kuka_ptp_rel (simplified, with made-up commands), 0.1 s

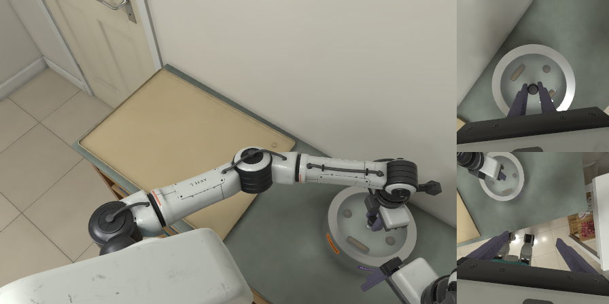R joints 119 31 -79 88 -64 115 -114, 416 -144 1155, 0 0 -100, 0 -100 0, 128. L joints 86 3 -73 45 72 -93 22, 629 48 915, 12 -4 -99, -32 -95 0, 27. Torso joints 317. Base. Camera 155 -80 1808, 22 48 -85, 89 -46 -3

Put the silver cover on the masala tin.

L: PTP_REL {A1 -0.25, A2 -0.05, A3 -0.06, A4 -0.19, A5 -0.14, A6 0.30, A7 -0.13}
L: GRIP(0.1)
